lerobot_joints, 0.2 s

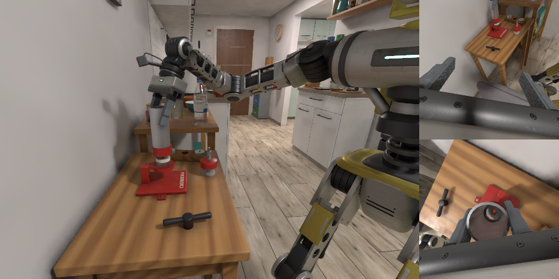R joints 42 63 -21 102 -108 91 4, 490 -374 971, 41 14 -90, 32 -95 0, 51. L joints 20 57 20 124 -62 86 -51, 349 227 1117, 28 -85 -45, -91 -10 -40, 110. Torso joints 374. Base. Camera 609 168 1100, -44 -83 -33, -88 47 0
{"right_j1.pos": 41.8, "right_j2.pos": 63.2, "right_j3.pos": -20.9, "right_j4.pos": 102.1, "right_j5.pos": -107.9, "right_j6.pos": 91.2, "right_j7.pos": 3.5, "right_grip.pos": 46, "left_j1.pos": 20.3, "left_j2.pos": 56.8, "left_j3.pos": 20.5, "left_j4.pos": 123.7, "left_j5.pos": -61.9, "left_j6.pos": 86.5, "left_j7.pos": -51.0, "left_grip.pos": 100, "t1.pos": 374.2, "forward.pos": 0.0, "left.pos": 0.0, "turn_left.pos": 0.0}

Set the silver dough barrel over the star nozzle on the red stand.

{"right_j1.pos": 41.3, "right_j2.pos": 63.3, "right_j3.pos": -20.9, "right_j4.pos": 102.1, "right_j5.pos": -108.0, "right_j6.pos": 90.6, "right_j7.pos": 3.5, "right_grip.pos": 39, "left_j1.pos": 20.3, "left_j2.pos": 56.8, "left_j3.pos": 20.5, "left_j4.pos": 123.7, "left_j5.pos": -61.9, "left_j6.pos": 86.5, "left_j7.pos": -51.0, "left_grip.pos": 100, "t1.pos": 374.3, "forward.pos": -0.1, "left.pos": 0.0, "turn_left.pos": 0.0}
